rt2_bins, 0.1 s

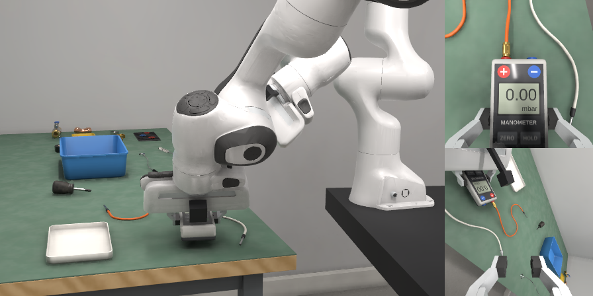R 462 -102 203, 82 10 -57, 56 -40 73, 30. L 569 64 42, -1 -49 -87, -100 -1 2, 65. Camera 622 1207 418, -9 -98 -20, -100 9 1

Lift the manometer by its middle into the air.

0 129 132 126 125 125 129 158 128 128 137 130 135 121 80
